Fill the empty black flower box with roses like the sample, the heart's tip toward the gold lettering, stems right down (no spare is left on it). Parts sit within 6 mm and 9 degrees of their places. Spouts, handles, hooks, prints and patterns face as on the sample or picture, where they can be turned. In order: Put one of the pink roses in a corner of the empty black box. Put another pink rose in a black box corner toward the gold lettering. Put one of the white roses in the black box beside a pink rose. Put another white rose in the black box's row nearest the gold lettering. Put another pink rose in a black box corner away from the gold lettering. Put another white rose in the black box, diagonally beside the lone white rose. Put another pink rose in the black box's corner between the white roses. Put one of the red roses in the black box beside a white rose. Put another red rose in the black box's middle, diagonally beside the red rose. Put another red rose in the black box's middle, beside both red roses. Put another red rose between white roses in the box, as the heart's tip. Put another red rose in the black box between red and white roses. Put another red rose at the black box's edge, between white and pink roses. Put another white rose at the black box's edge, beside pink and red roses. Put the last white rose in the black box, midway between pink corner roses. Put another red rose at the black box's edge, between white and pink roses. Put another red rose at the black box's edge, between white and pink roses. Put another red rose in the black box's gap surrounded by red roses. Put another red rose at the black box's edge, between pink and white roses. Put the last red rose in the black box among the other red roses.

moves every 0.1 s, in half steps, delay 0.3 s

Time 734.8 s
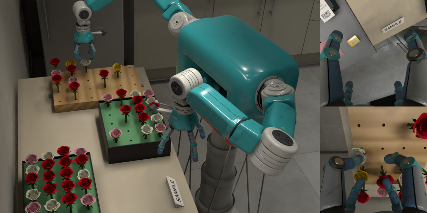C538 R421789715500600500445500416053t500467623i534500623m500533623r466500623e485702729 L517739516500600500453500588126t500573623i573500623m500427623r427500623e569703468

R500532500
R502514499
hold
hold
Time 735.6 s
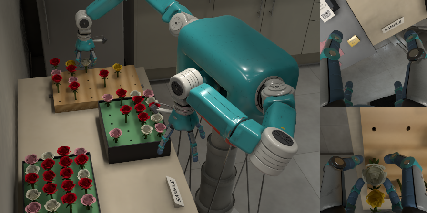C538 R421803722500600500445500416053t500467623i534500623m500533623r466500623e481709728 L517739516500600500453500588126t500573623i573500623m500427623r427500623e569703468

R503516501t500505500i495500500m500495500r504500500
R500512500t500505500i495500500m500495500r504500500
R503510501t500505500i495500500r504500500
R502508499t500505500i495500500m500495500r504500500
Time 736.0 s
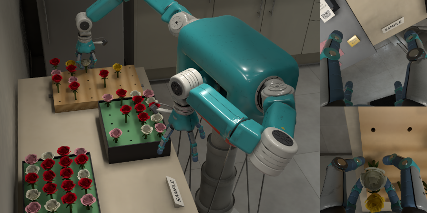C538 R421806722500600500445500416045t500471623i530500623m500529623r470500623e480710727 L517740516500600500453500588126t500573623i573500623m500427623r427500623e569703468

R500508500t500505500i495500500m500495500r504500500
R500506500t500505500i495500500m500495500r504500500
R501504502t500505500i495500500m500495500r504500500
R501504502t500505500i495500500m500495500r504500500
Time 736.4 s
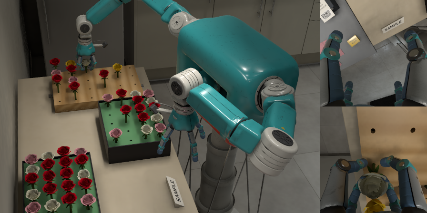C538 R421809722500600500445500416034t500477623i524500623m500525623r474500623e479712727 L517739516500600500453500588126t500573623i573500623m500427623r427500623e569703468

Rt500505500i494500500m500495500r504500500
R502500499t500505500i494500500m500495500r504500500
R502500499t500505500i494500500m500495500r504500500
Rt500505500i494500500m500495500r504500501
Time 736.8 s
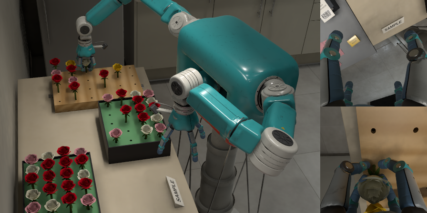C538 R421811722500600500445500416023t500483623i519500623m500519623r478500623e479713727 L517739516500600500453500588126t500573623i573500623m500427623r427500623e569703468

R501500502t500505500i494500500m500495500r504500501
Rt500505500i494500500m500495500r505500500
Rt500505500i494500500m500495500r506500500
Rt500505499i493500499m500494499r506500499
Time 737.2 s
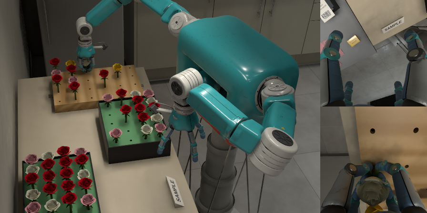C538 R421811722500600500445500416011t500489623i513500624m500514623r482500623e478713727 L517739516500600500453500588126t500573623i573500623m500427623r427500623e569703468

R500496500t500501499m500499499r506500499
R500482500r506500500
R502464499t500503499m500497499r501500500
R505440493t500508496i490500494m500489495r508500495
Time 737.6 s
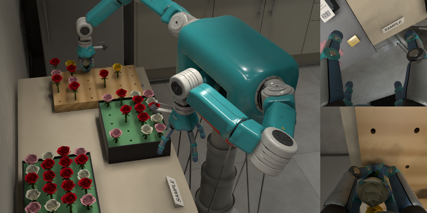C538 R421811722500600500445500416004t500493624i508500625m500510624r488500624e478713727 L517739516500600500453500588126t500573623i573500623m500427623r427500623e569703468

R509424479t500512493i483500489m500482490r515500490
R518424454t500511494i484500490m500484492r513500492
R527436428
R531450415m500486492
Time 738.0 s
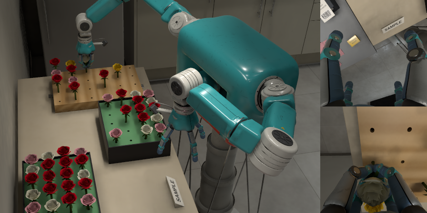C538 R421804721500600500445500416003t500493624i507500625m500510624r490500624e481709728 L517739516501600500453500588126t500573623i573500623m500427623r427500623e569703468

R533458409
R533464405
R534468404
R534472404
